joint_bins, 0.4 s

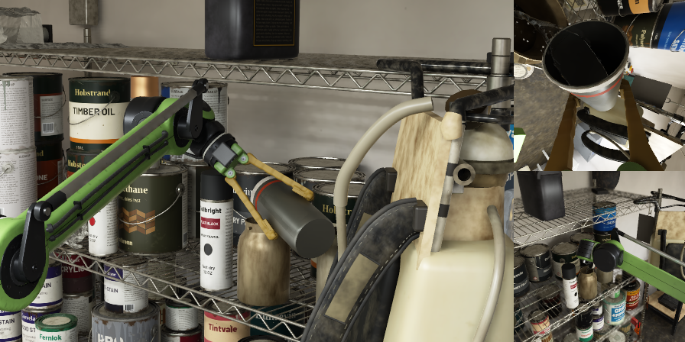R joints -20 15 73 127 -89 -21, 755 42 1663, 28 -74 -61, 55 -40 73, 78. Torso joints 381. Camera -363 -938 1990, 72 68 -17, 69 -72 1

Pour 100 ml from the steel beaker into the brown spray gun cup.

127 129 129 123 124 125 184 128
